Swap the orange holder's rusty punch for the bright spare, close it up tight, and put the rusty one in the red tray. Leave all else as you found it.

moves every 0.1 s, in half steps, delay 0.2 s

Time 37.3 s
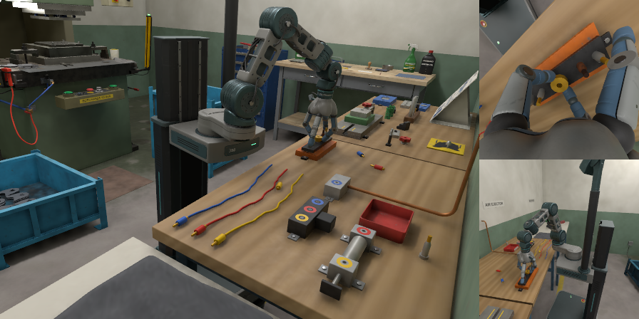C523 R581610568500600500596500473026t500478656i612500648m500523656r388500648e527507539

R498498500500412500500t500508496i498500501m500487494r502500501e495508495
R498498500500456500500t500499500i504500497m500500499r496500497
R498498500500490500500t500498500m500502500
R500500500500504500500t500496500m500503500
R500500500500530500500t500490500i506500497m500509500r494500497
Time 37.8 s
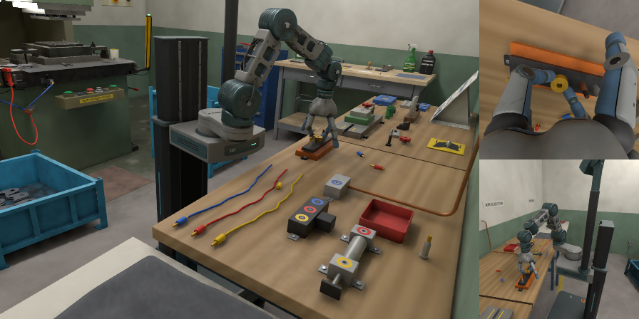C523 R581610567500600500590500543030t500477656i608500650m500525657r392500650e526508538

R498500500500572500500t500489501i508500494m500510501r492500494
R500500500500604500500t500492501i510500492r490500492
R500500500500616500500i508500493r492500493
R500500498500616500500i506500495r494500495
R500500500500616500500
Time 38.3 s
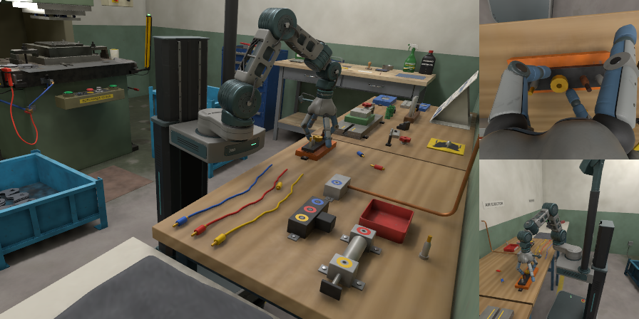C523 R581610568500600500599500489051t500465657i619500643m500535657r381500643e526507539

R500500500500616500500t500505500i503500498m500495500r497500498
R500498500500614500500
R500498500500614500500t500505500m500495500
R500500500500616500500t500503499m500495498
R500500500500590500500t500511496i498500502m500483493r502500502
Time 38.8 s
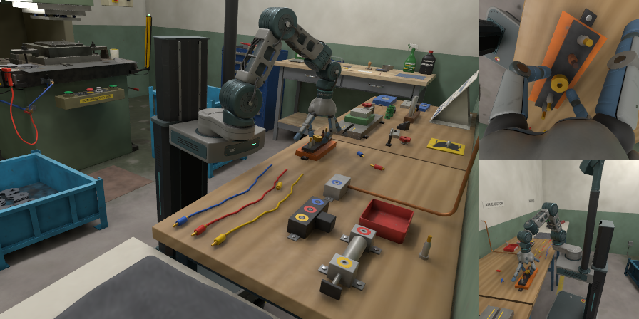C523 R581610568500600500540500408044t500469657i624500639m500531657r376500638e526507539

R500500500500542500500t500504500i500500499m500496500r500500499
hold
R500500500500496500500t500503499i500500499m500493498r500500499
R500500500500470500500t500516491i497500503m500475486r503500503
R500500500500428500500t500528483i493500506m500459471r507500506
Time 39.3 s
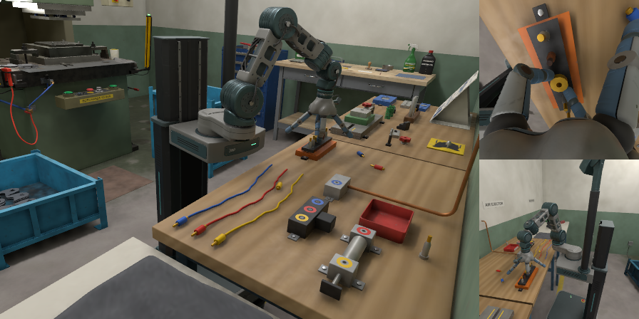C523 R581610568500600500491500400033t500474657i624500638m500526657r376500638e527507539

R500498500502396500500t500527484m500460472
R500498500502384500500i493500505r507500505
R498498500500384500500i493500505m500461472r507500505
R498498500500384500500i493500505r507500505
R498498500500384500500i493500505r507500505
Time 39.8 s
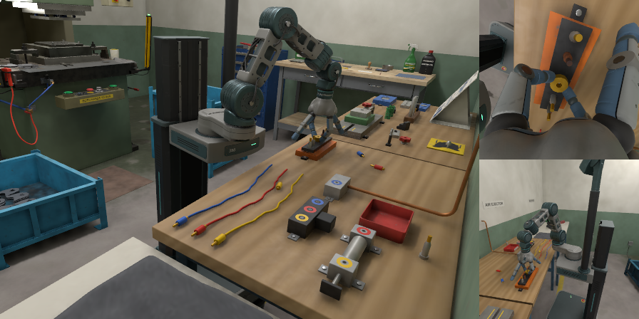C523 R581610567500600500562500421025t500477655i616500645m500522655r384500645e527507539

R498496500500384500500i493500505r507500505
R498498500500384500500i493500504r507500504e497506497
R498498500500384500500i493500504r507500504
R498496500500412500500t500513494i498500501m500478489r502500501
R498498500498458500500t500499500i504500498m500499500r496500498
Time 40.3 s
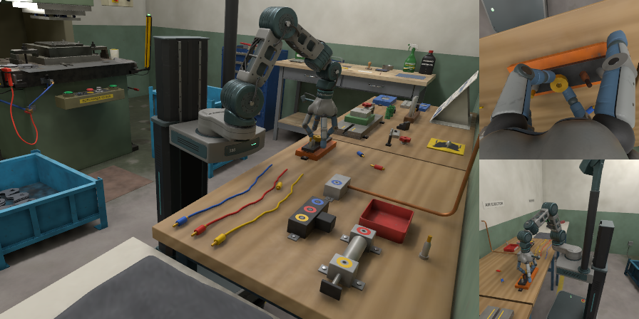C523 R581610568500600500599499514025t500478655i605500652m500522655r395500652e526507538

Rt500498500m500502500
R498498500500504502500t500496500m500504500
R498500500500530502500t500492501i506500496m500508500r494500496
R500500500500572500500t500490502i510500493m500510501r490500493
R500500500500604500500t500493502i510500492m500508501r490500492
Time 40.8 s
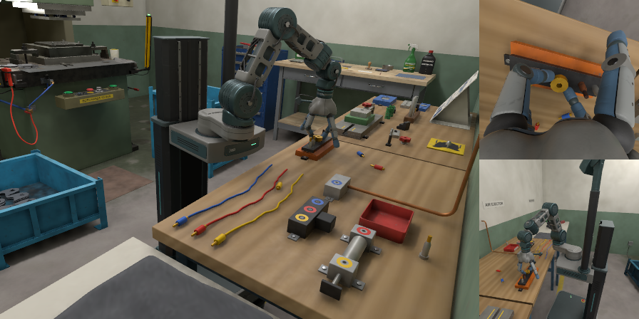C523 R581610568500600500592500539033t500474655i608500650m500526656r392500650e526507539

R500500498500614500500i509500493r491500493
R500500498500616500500t500499501i507500494r493500494
R500500500500616500500t500499500i505500495r495500495
R500500500500616500500t500504500i504500496m500496500r496500496
R500500500500614500500t500505500m500496501
